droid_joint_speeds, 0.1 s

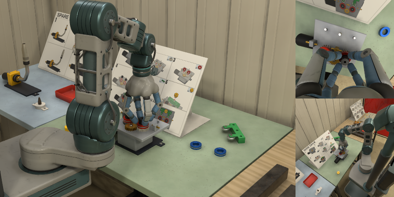R joints 61 -82 -1 126 0 55 134, 409 -47 953, 0 0 -100, -41 -91 0, 31, tips 0 -25 157, 26 0 157, 0 25 157, -24 0 157. Torso joints 574. Base. Camera -474 -1022 1631, 62 66 -42, 73 -68 -1

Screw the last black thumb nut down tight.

[0.00, 0.00, -0.02, 0.02, 0.00, -0.01, -2.07, 0.79, 0.000, 0.010, 0.002, 0.000, 0.000, 0.000, 0.000, -0.010, 0.007, 0.000, 0.000, 0.000, 0.000, 0.000, 0.000, 0.00]
